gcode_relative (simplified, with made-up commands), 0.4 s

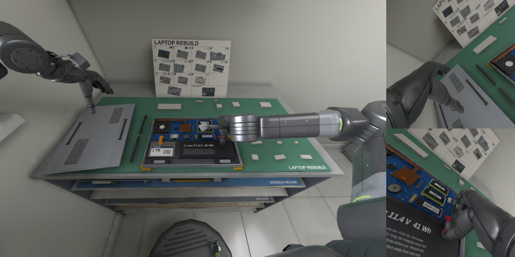R 456 -209 28, 12 -2 -99, 97 -22 12, 29, tips 14 17 107, 16 78 107, 6 43 74, -10 41 65, -21 39 59. L 574 226 173, 0 0 -100, -97 26 0, 96, tips 15 12 123, 21 -106 124, 4 -106 125, -13 -107 122, -28 -104 102. Base. Head -11 41. Camera 130 -15 458, 65 -15 -74, -20 -98 2

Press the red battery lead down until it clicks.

T1 G91 G1 X0.1 Y0.4 Z7.3 A-0.1 B-0.1 C0.0 S30.7
T1 M100 (thumb) 1.1 -1.1 -0.3
T1 M100 (ring) 0.0 -1.1 0.4
T2 G91 G1 X-0.1 Y0.1 Z0.0
